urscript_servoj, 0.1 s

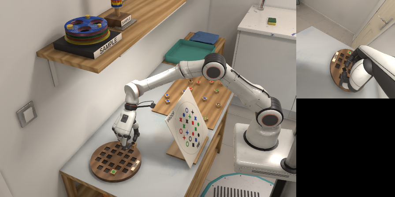R joints -1 45 75 19 69 -106, 708 130 853, -13 -5 -99, 34 94 -9, 9, tips 25 43 155, 25 84 157, 9 62 97, -14 58 86, -31 57 78. Torso joints 485. Base. Camera 368 1173 1971, 18 -78 -60, -98 -22 -2
servoj([-0.0153, 0.7920, 1.3090, 0.3337, 1.1959, -1.8504])
rq_move(238)
set_thumb([0.025, 0.043, 0.155])
set_index([0.025, 0.084, 0.157])
set_middle([0.009, 0.062, 0.097])
set_ring([-0.014, 0.058, 0.086])
set_little([-0.031, 0.057, 0.078])
set_torso([0.485])
set_base([0.000, 0.000, 0.0000])

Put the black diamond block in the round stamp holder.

servoj([-0.0594, 0.8295, 1.3038, 0.3614, 1.1699, -1.8814])
rq_move(255)
set_thumb([0.025, 0.045, 0.153])
set_index([0.026, 0.081, 0.156])
set_ring([-0.014, 0.058, 0.087])
set_little([-0.030, 0.057, 0.078])
set_base([0.000, 0.000, 0.0001])
